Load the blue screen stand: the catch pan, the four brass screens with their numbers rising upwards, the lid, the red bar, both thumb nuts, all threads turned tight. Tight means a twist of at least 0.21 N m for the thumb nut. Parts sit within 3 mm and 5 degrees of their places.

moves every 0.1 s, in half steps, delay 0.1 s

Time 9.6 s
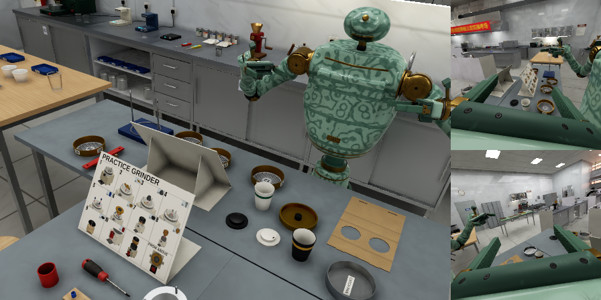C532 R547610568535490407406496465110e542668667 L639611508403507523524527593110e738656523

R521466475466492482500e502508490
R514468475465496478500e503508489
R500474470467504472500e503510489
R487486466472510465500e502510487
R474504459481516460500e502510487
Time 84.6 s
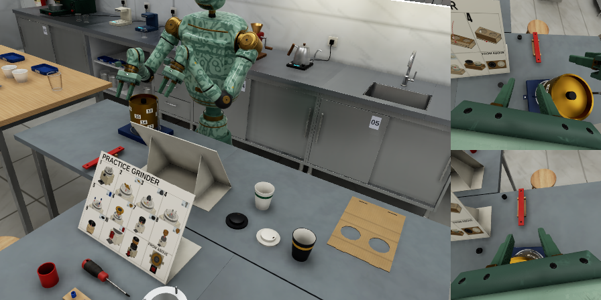C532 R383678641476581447408499540050e393675729 L433665633456580460433500574046e506674651

R580540434499494498500e538502461 L588494419501488497500e612454408
R580540437497492499500e537500464 L587500421501488497500e615456427
R581542439498492501500 L588506423502488499500e607472458
R581542440498492501500 L586512424502490499500e593494491
R582546449499494498500 L586520424502490499500e584506509
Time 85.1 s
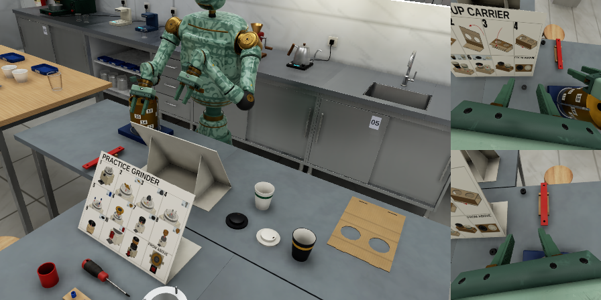C532 R406690622480581445406499533050e406675717 L458665610462581456425500566046e537666633

R581550461499494498500 L586524424499488498500e578506515
R583556478497492499500 L586524427499488498500e573504518
R586560490498492501500 L584524428500490500500e567502519
R587564501500494500500 L572522436500490500500
R586566504499494498500 L559518445500492500500
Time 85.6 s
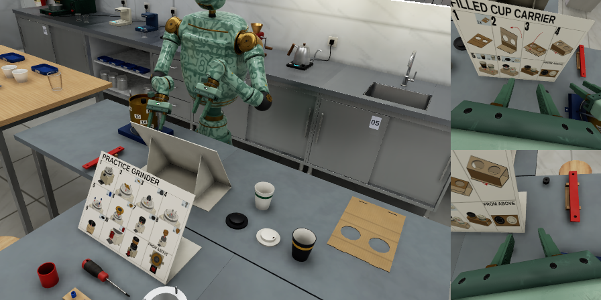C532 R425703615483580443404499528050e414676713 L478670592466582454419500559046e553667637

R580562505499494498500 L541510462500494500500
R568556504500494500500 L525506480499496498500
R549544503 L511502492
R533534503499496498500
R516520500
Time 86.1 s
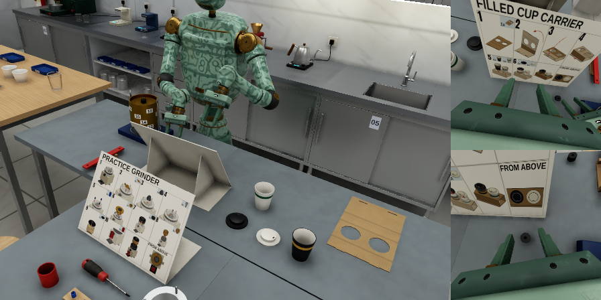C532 R445719616485580442403499523050e424678713 L489673583469582452417501555046e560666638

R506510499
R502502499
hold
hold
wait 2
R499508498
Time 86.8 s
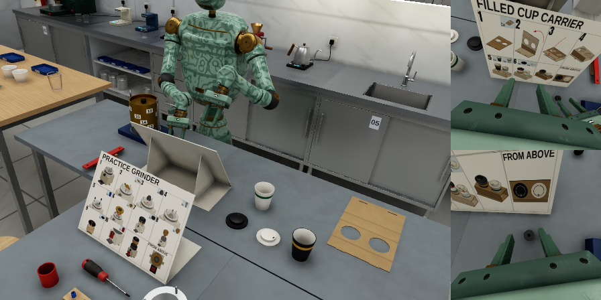C532 R446721616486580442403499522050e424678713 L488673583469582452417501555046e560666638

R497518495
R494532489
R495544487
R495546491
R497540495
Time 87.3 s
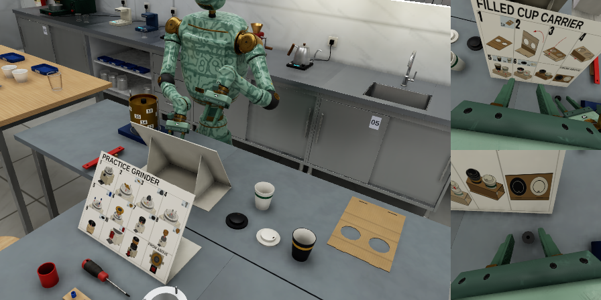C532 R445728614486580442403499523050e425677711 L488673583469582452417501555046e560666638

R499530498
R500518500
R501508502
R501502502501500502500
hold
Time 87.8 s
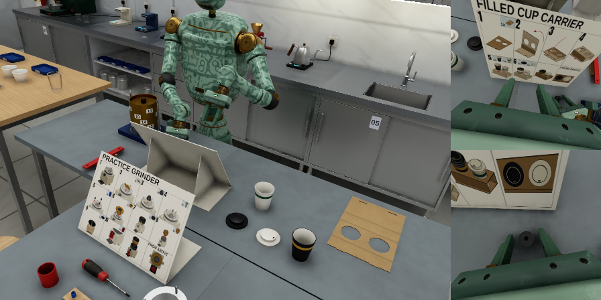C532 R445735613486580442403499523050e426676710 L488673583469582452417501555046e560666638

R500498500500500500460
R500500500500500500460
R500500500500500500460
R501500502500500500490
R501498502500500500490
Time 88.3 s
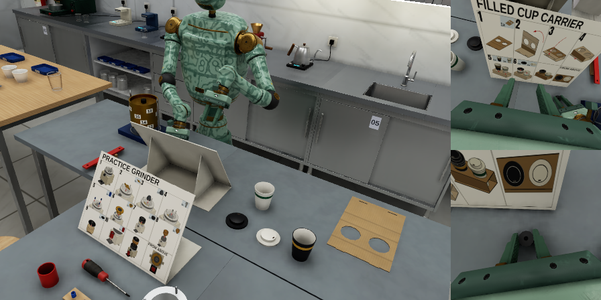C532 R445735613486580442403499523028e426676710 L488673583469582452417501555046e560666638

R501494502500500500490
R498486501
R495468503
R490448503500502500500
R487426505
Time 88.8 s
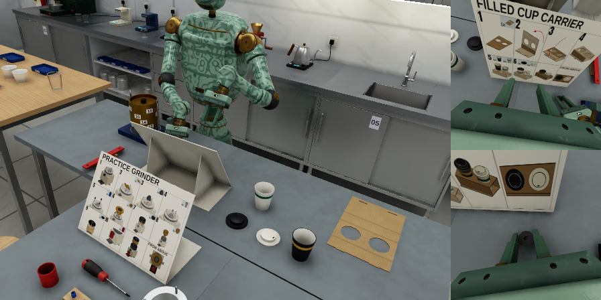C532 R444729613486580442403499523028e424677711 L488673583469582452417501555046e560666638

R479410507500504500500
R468402508500504500500
R456402510500506500500
R439414510e480498504
R424432511501506502500
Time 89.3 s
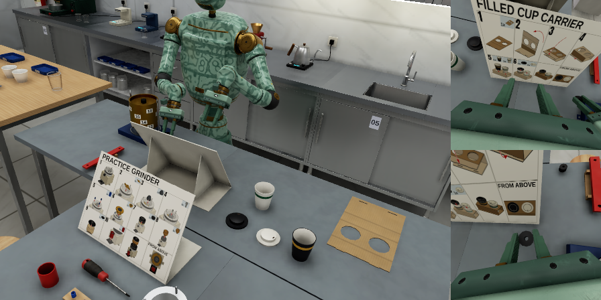C532 R437707615484580443403499526028e420677712 L488673583469582452417501555046e560666638

R407448513499506503500
R396458513498506501500
R389464514500506500500
R388466515
R391470520500504500500
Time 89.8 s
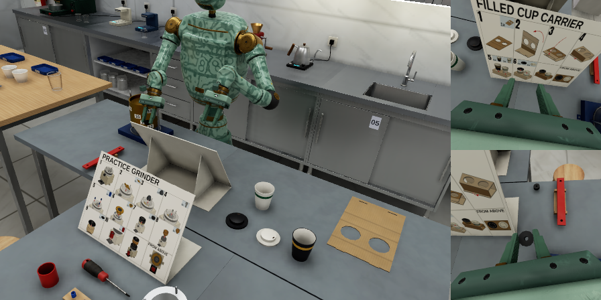C532 R408694619481580444405499531028e405674716 L488673583469582452417501555046e560666638

R391474525500506500500
R396484535e453494534
R399492545501504502500
R402502555501506502500
R403506564500506500500
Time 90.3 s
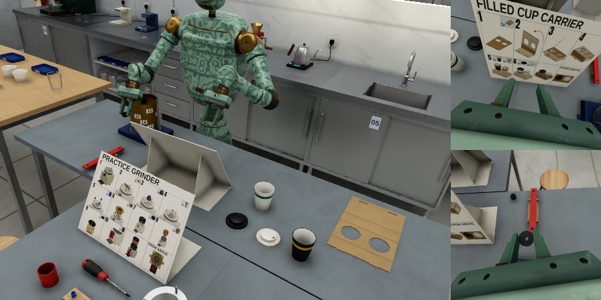C532 R383690627479580444406499534028e394673723 L488673583469582452417501555046e560666638

R403508565500504500500e457498568
R404510567500504500500e463496566
R414508560500506500500
R427506550
R447504537501504502500
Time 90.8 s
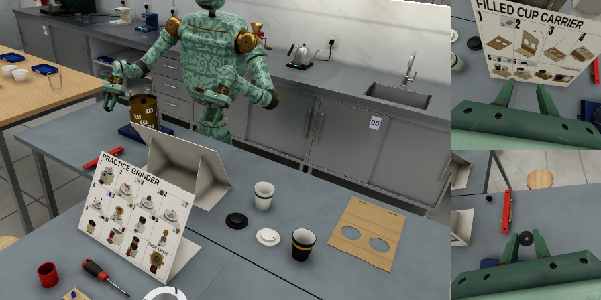C532 R359692643477580445408499539028e383671740 L488673583469582452417501555046e560666638

R464504526
R483502511
hold
R500498500
hold
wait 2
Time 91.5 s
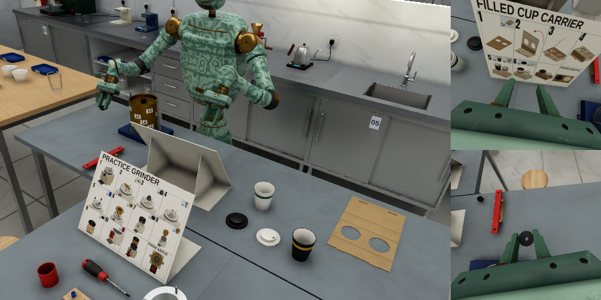C532 R352693648475580446408498540028e380670746 L488673583469582452417501555046e560666638

B501498500
B506493500
B512485500
B517478500
R496504500499500498500 B521473501
B524470501
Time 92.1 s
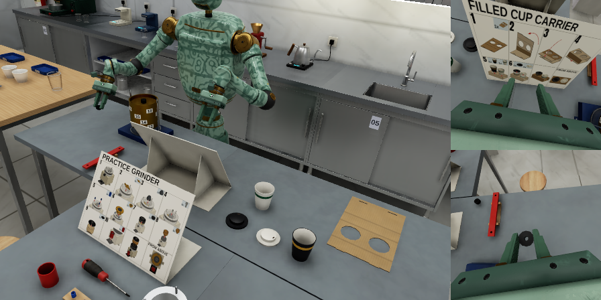C532 R346693647475580446408498540028e373670745 L482673583469582452417500555046e553666638

B525468500
B524469500
B521472500
B517478501
B512485500
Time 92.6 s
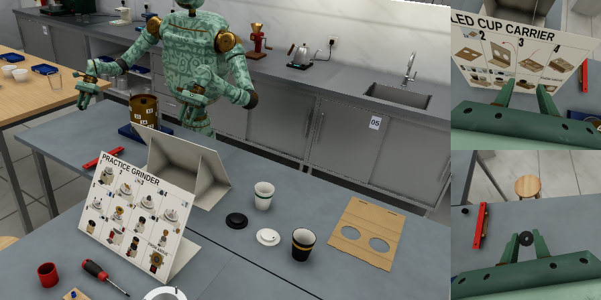C532 R324694645476580446408499540028e350670743 L460673581469582452417501555046e531666636

hold
L504500500
hold
hold
hold
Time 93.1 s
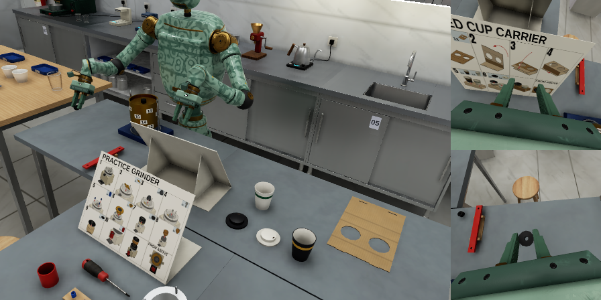C532 R321693645475580446408499540028e348670743 L457673580469582452417501555046e529666636

hold
hold
R501496502e497504499 Le500502496
Re495510498 L501496502e500506491
R500498500e494514497 Le498508488
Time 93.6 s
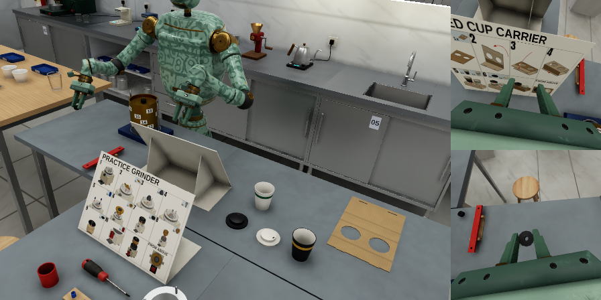C532 R321693645476580446408499540028e348670743 L457673580469582452417501555046e529666636

Re491516496 Le499510485
Re490520494 Le500512482
R501496502e487524493 Le499514478
Re486526491 Le498514476
Re485528490 Le499514473
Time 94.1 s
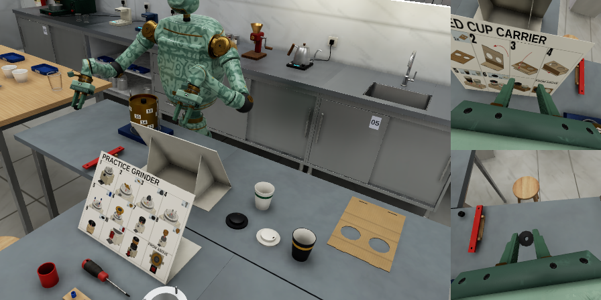C532 R321693645476580446408499540028e346675741 L457673580469582452417501555046e529669631

Re483530489 Le500512470
Re482530487 Le502510470
Re482528487 Le502508470
Re482528487 Le503508471
R499498503e480526488 Le503506471
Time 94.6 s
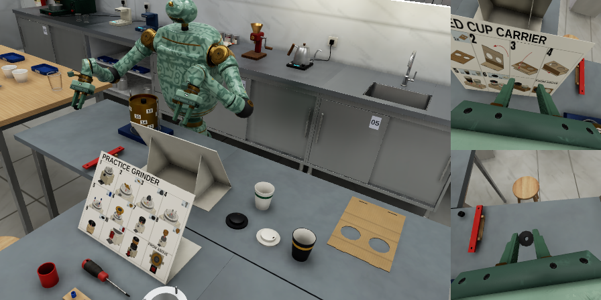C532 R321693645476580445408499540028e340684738 L457673580469582452416500555046e529673623

Re479526486 Le503504471
Re478526484 L501500502e503504471
R502500499e477526483 Le503504471
Re477524483 Le503504471
R500500500e475522484 Le502502474
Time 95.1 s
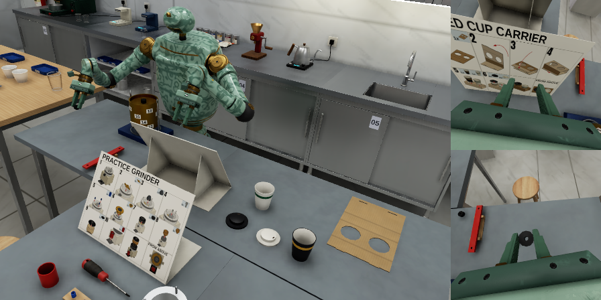C532 R321693645476580445408499540028e336690735 L457673580469582452416501555046e530674617

Re479518486 Le501502477
R501500502e483514489 L500500500e500502482
Re486510491 Le500502487
R501502502e487510493 L501502502e499502489
Re490508494 Le501502493
